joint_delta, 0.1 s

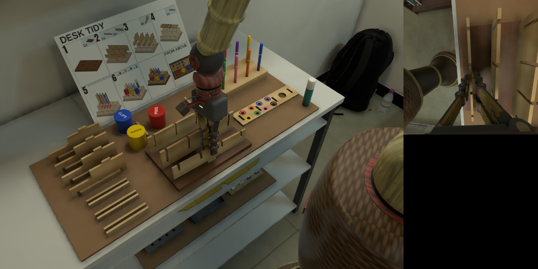R joints 9 25 42 93 12 29 92, 493 -43 848, -12 12 -99, 92 -36 -16, 5. Torso joints 309. Base. Camera 182 521 1604, 35 -58 -74, -86 -51 -1

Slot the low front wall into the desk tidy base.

R489486510518469456533495 B500500500
